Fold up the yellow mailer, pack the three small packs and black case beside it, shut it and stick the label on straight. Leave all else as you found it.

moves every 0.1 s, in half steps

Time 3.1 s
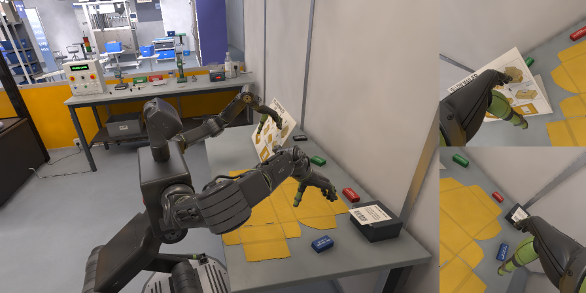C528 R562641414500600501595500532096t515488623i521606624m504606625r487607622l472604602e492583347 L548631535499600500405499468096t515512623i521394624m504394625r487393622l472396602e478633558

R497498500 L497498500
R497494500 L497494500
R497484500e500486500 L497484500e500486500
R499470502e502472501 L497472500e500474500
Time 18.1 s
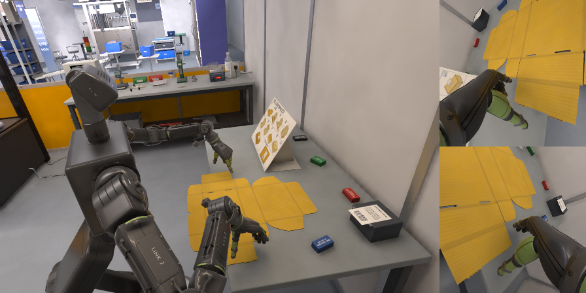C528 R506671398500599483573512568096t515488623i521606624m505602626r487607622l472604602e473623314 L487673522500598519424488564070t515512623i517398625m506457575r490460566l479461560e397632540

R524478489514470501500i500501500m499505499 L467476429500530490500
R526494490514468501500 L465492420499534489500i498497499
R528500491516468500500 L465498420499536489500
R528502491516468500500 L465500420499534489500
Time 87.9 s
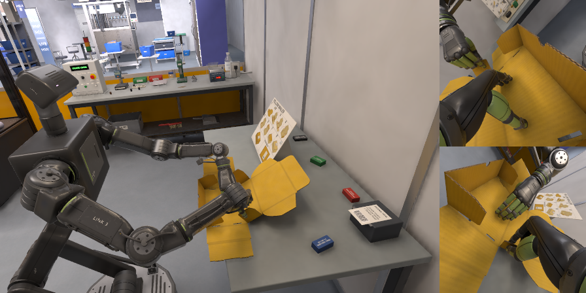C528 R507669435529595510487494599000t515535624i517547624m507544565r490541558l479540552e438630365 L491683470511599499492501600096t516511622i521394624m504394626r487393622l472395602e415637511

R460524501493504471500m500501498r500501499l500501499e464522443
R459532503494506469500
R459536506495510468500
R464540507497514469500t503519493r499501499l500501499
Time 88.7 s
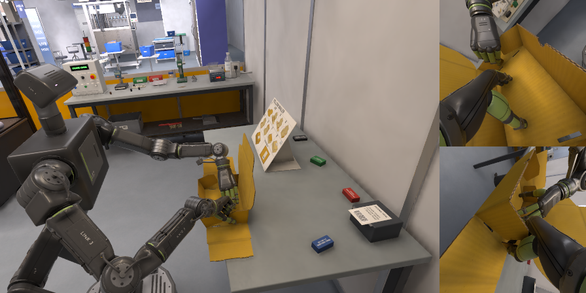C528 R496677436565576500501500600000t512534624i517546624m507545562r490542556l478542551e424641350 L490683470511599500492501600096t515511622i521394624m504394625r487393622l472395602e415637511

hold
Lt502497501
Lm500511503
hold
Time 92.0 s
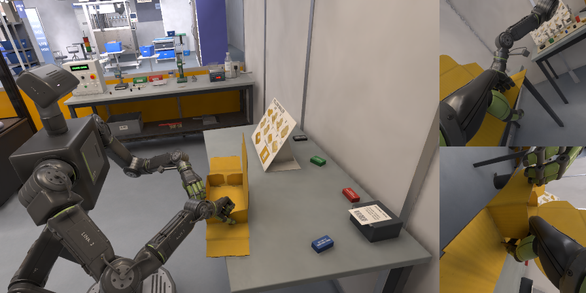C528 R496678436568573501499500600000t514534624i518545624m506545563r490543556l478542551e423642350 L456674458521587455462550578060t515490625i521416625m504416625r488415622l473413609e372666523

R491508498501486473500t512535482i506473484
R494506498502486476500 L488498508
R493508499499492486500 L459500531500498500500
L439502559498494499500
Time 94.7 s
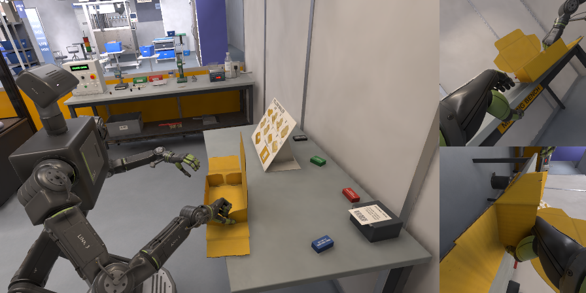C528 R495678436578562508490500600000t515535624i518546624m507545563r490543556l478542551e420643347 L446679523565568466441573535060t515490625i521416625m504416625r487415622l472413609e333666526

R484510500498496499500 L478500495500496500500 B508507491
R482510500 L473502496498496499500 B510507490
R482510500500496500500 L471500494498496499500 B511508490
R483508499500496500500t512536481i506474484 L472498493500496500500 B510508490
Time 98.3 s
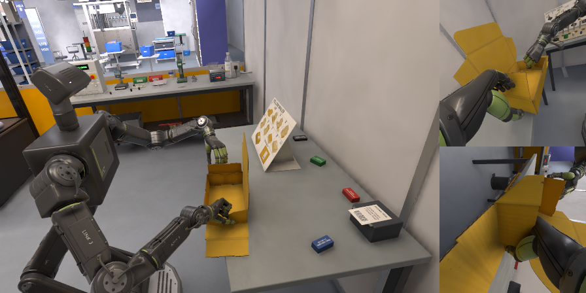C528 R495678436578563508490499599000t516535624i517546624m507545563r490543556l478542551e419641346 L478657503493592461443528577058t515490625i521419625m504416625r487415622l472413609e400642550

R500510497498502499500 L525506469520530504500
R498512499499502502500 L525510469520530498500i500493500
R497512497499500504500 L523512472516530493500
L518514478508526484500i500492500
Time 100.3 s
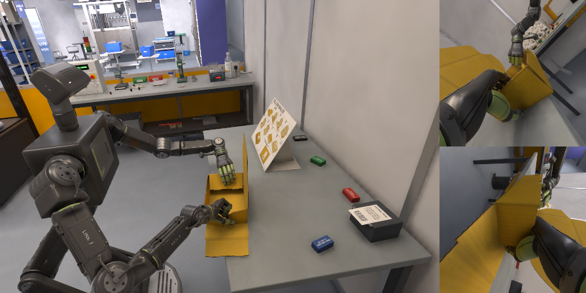C528 R495678436577564507491500600000t515535624i517546624m507545562r490543556l478542551e420642347 L490678494522581446500556583060t515489625i522414626m504415625r487415622l472413609e411646533

Lt500502500m500502500
L500504500502500501500t500496500i499501500m500501500r500505500l500506500
L502504501509500502500i500499500
L504502501514500501500m500499500r500505500l500505500
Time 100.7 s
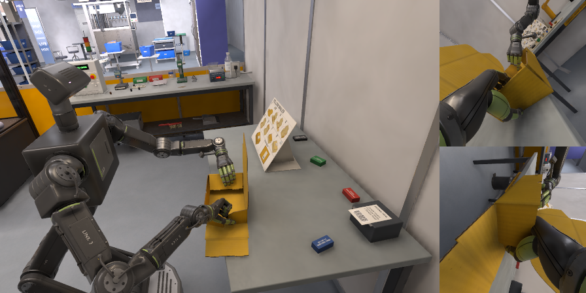C528 R495678436577564507491500600000t515535624i517546624m507545562r490543556l478542551e420642347 L491679494521583448500553585058t515487625i521414626m504415625r487418622l473418609e411646534

L504502501519500502500t500495500i500505500m500503500r500501500l499500500
L503500500520500501500i500505500m500503500l500499500
L504500501520500501500t500495499i500505500m500504500l500501500
L504500501520500501500t500495499i500505500m500504500r500501500l500502500
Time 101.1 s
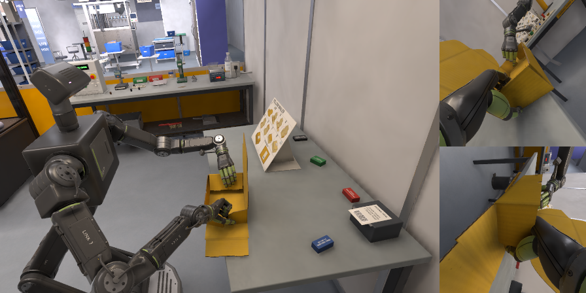C528 R495678436577564507491500600000t515535624i517546624m507545562r490543556l478542551e420642347 L492679495521590461500540592051t515482624i521416625m504417625r487419622l472419609e412645535

L504500501519500502500t500495499i500505500l500503500
L503502500519500502500i500505500m500504500l500503500
Rt513536481 L503502500520500501500t500496500i499506500m500504500r500501500l500503500
L504500501518500500500t500495500i499506500m500504500
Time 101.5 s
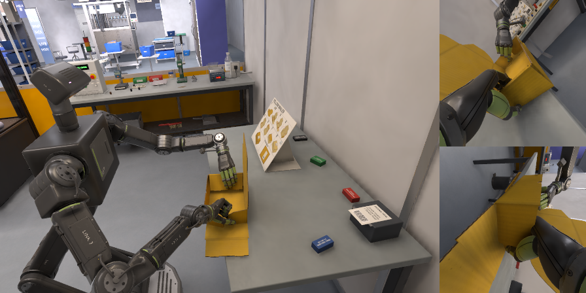C528 R495678436577564507491500600000t515535624i517546624m507545562r490543556l478542551e420642347 L492680495520595474500526596043t515478624i521420626m504421625r487419622l472422609e413643535

L504500501518500500500t500494499i500506499m500504499r500502500l500502500e507486508
L503500500520500501500t500492499i500507499m500505499l500503500
L503500500519500502500t500492498i500507499m500505499r500502500l500504500
L504502498517500501500t500492499i499507500m500505500r500502500
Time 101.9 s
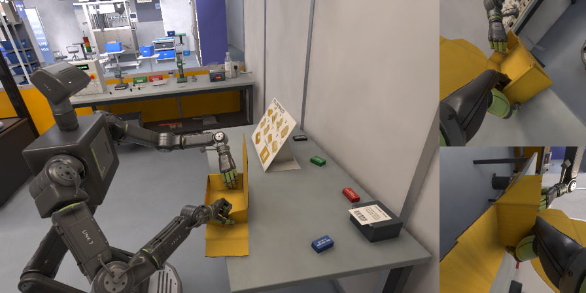C528 R495678436577564507491500600000t515535624i517546624m507545562r490543556l478542551e420642347 L493680496519597486500514599034t516473623i521425625m504425625r487421622l472425609e415640536

L504500498517502501500t500491498i500507499m500505500r500502499l500503500
L504500498518502500500t500490498i500507499m500504500r500503499
L503500497518500500500t500488497i500507499m500505499l500503500
L503500497517500501500t500488497i500507499r500502500l500503500
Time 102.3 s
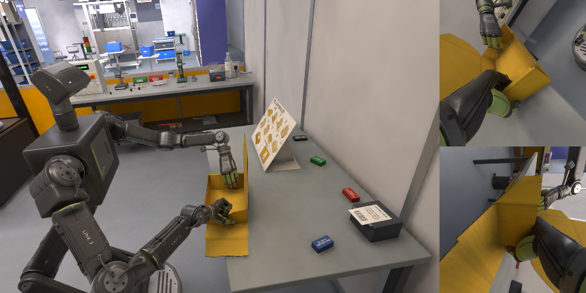C528 R496678436577564507491500600000t515535624i517546624m507545562r490543556l478542551e420642347 L494681496519598500501500600025t516470623i521430625m504430624r487424621l472429609e417638536

L503500497519502502500t500487496i500507499m500504499l500503500
L504502498520502501500t500485496i500508499m500505500r500502500
L503504500520500501500t500484495i499509499r500502500l500502500
L504504501518500500500t500482494r500502500
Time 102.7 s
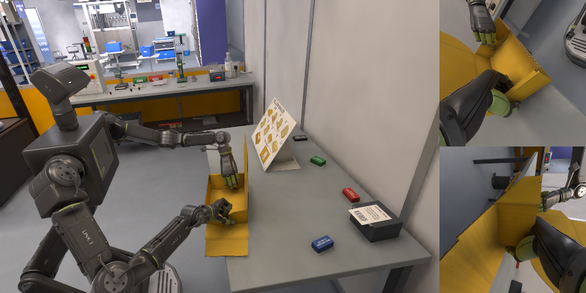C528 R496678436577564507491500600000t515535624i517546624m507545562r490543556l478542551e420642347 L495680496518598513502486599025t517470624i521430625m504430625r488426621l473431609e419636534

L503506503513500500500t500480493i499509498m500505499r500502500
Lt500479492i500510498r500502500
Lt500477492r500502500
L501506506
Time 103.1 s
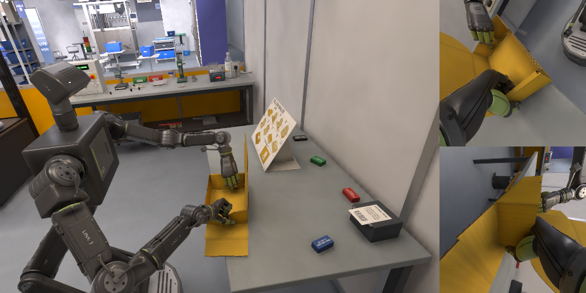C528 R496678436577564506492500600000t515535624i517546624m507545562r490543556l478542551e420642347 L495680496518597516502484599025t517470624i521431625m504431625r488429621l473432609e420635533

L502504507497498500500t500475491i500511498m500506499r500502500
L501504508492498501500t500475490r500503500
L501502508489500501500t500474489i499512497m501507498
L499500507487500500500t500473488i499516496m501510497r500503500l500502500
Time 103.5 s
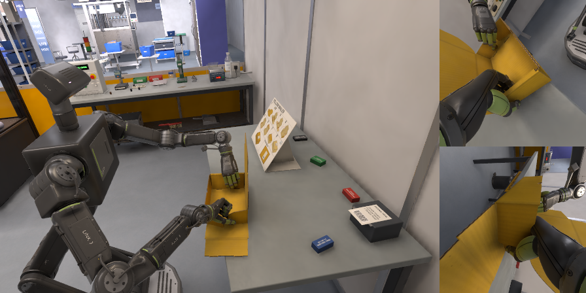C528 R496678436577564506492500600000t515535624i517546624m507545562r490543556l478542551e420642347 L495680497517598509502490599023t516468623i521430625m504430625r488431621l473432609e419636534

L499500507488500498500
L499498507488500498500t501472488i500518495m500511497r500504499l500502500
L501496506487500500500
L499496504487500500500t502472488i499518495m500511497r500504499l500502500
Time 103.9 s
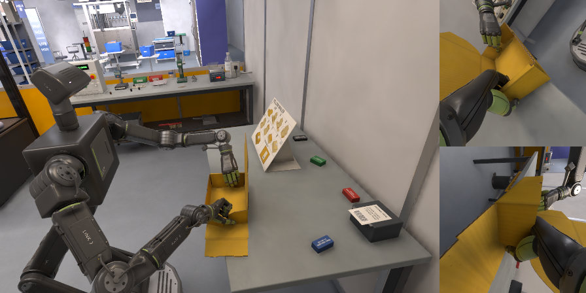C528 R496678436577564506491500600000t515535624i517546624m507545562r490543556l478542551e420642347 L495680498518598499502501600013t516462622i522435624m504434625r487434621l473434609e418637535

L499496502487500500500
L500496500486500501500t502474488i499516495m500510497r501504499l500502500
L500494497484500500500i500515495m500508497r500502500l500503500
L498494499484500500500t502477489m500509497l500503500
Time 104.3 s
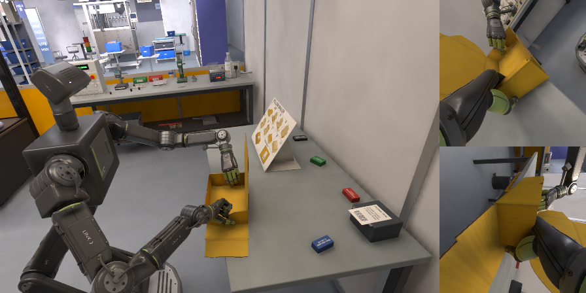C528 R496678436577564507491500600000t516535624i517546624m507546562r490543556l478542551e420642347 L495680498517598489502511599004t515458621i521440624m504438624r488436621l472435610e418637535

L500496500484500500500
L500496500486500499500r500503499l501504499
L499494502486500499500
L500494503484498500500
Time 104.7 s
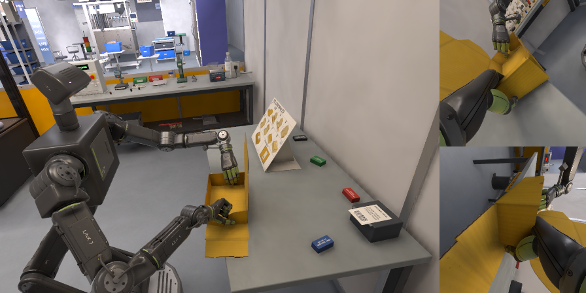C528 R496678436577564507491500600000t516535624i517546624m507546562r490543556l478542551e420641347 L495679498517596479503521598004t515457621i522440624m504438625r487436621l473434610e417638535

R496512499 L500494503484498500500
L502494504484498500500
L502492504483498499500l500504499
L501488506481496498500
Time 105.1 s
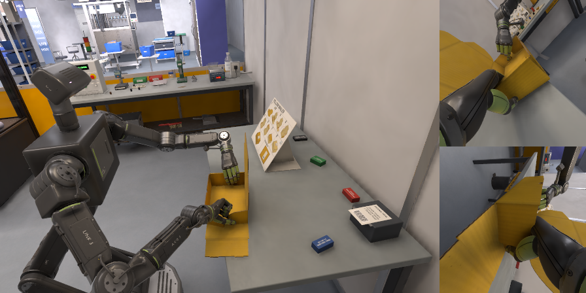C528 R496678436577564507491500600000t515535624i517546624m507545562r490543556l478542551e420641347 L495680498516595472503528596004t515459621i522441624m504439624r487436621l473433609e418638534

L501488506478496498500t503476488i499512495
L501488506478498498500
Rt513537480i506474485 L501488506478498498500t504474487i499510497m501506497l499504500
L501486506476496498500
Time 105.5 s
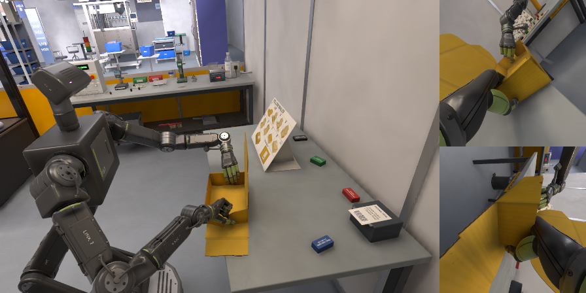C528 R496678436577564507491500600000t515535624i517547624m507545562r490543556l478542551e420642347 L495679499516592463503537593006t515462623i522442623m504441624r487438620l473431609e418637533

L502486507474496497500
L501488506476496498500t504469485i499507498m500504498r500501500l499504500
L501488506480498499500
hold
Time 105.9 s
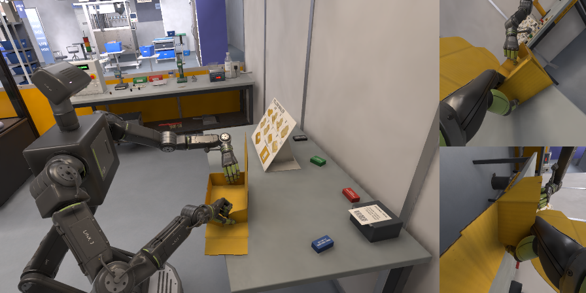C528 R496678436577564507491500600000t515535624i517547624m507545562r490543556l478542551e420642347 L495679499515589457503543590008t515465623i521442623m504442624r487438620l473429609e419637532

hold
hold
L497490503497494487500t504473488i499504499m500502499l499504500
L496492502508492478500t503477490i499502499m500500499r501500500
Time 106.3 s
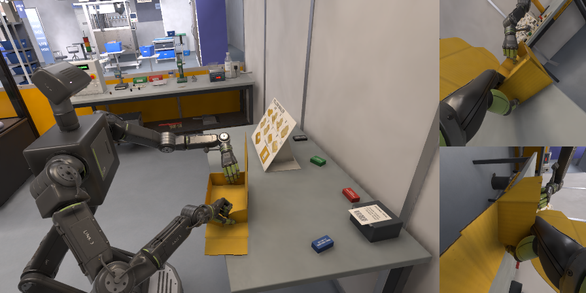C528 R496678436576564507491500600000t515535624i517547624m507545562r490543556l478542551e420642347 L495679499519589459503541591008t515464623i521442623m504442624r487438620l472429609e418638533

L494496501511492473500t502480492i499500500l500505499
L497500497516492471500t500484494i500500501m500501499
L498502496518492471500t499487495r500501500e456526526
L497502495518492471500t499489496i501501500l502503500
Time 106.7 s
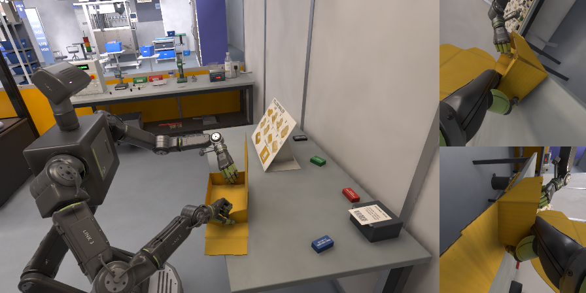C528 R496678436576564507491500600000t516535624i517547624m507545562r490543556l478542551e420642347 L496679500540588476505524597006t517460622i520440625m504438624r488435621l471431609e409645539

L497504495520492472500i500503499m500505499
L497506495521492474500t499491497i500503499
L497508495521494474500r500503499
L498508496521494474500
